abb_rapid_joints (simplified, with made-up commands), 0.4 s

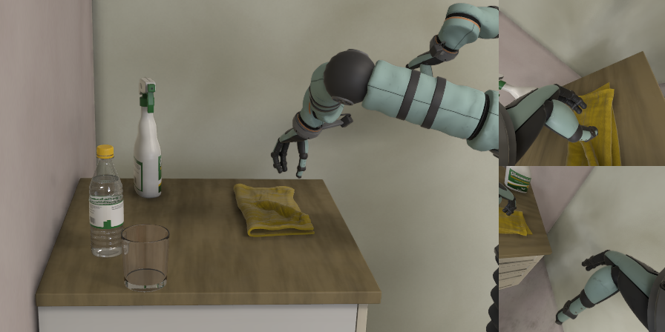R joints 113 40 -75 98 -139 105 -129, 503 12 245, 0 0 -100, 100 0 0, 81, tips 13 -10 103, 18 89 104, 3 90 105. L joints 102 71 -106 96 83 -53 81, 598 294 87, 0 0 -100, -99 -11 0, 36, tips 13 -15 104, 18 -64 105, 3 -64 105. Torso joints 253. Camera -690 1369 627, 76 -57 -30, -59 -81 3
T_ROB_R: MoveAbsJ [112.9,39.8,-75.1,98.4,-138.5,105.1,-129.2], v10, fine, tool0;
T_ROB_R: g_MoveTo 80.6;
T_ROB_R: Set_thumb [12.6,-10.3,103.3];
T_ROB_R: Set_index [17.8,89.0,104.3];
T_ROB_R: Set_middle [3.4,89.6,105.3];
T_ROB_L: MoveAbsJ [102.1,71.2,-106.4,95.9,82.7,-52.7,80.7], v10, fine, tool0;
T_ROB_L: g_MoveTo 36.3;
T_ROB_L: Set_thumb [12.5,-15.1,104.4];
T_ROB_L: Set_index [17.7,-63.8,105.0];
T_ROB_L: Set_middle [3.3,-64.1,105.0];
Set_torso [253.3];

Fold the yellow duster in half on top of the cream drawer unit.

T_ROB_R: MoveAbsJ [112.5,39.6,-75.3,98.4,-138.7,104.8,-129.0], v10, fine, tool0;
T_ROB_L: MoveAbsJ [97.0,67.2,-100.8,84.0,96.3,-43.2,45.6], v150, fine, tool0;
T_ROB_L: Set_thumb [12.4,-15.3,104.4];
T_ROB_L: Set_index [17.9,-64.2,105.1];
T_ROB_L: Set_middle [3.3,-63.9,104.9];
Set_torso [256.4];
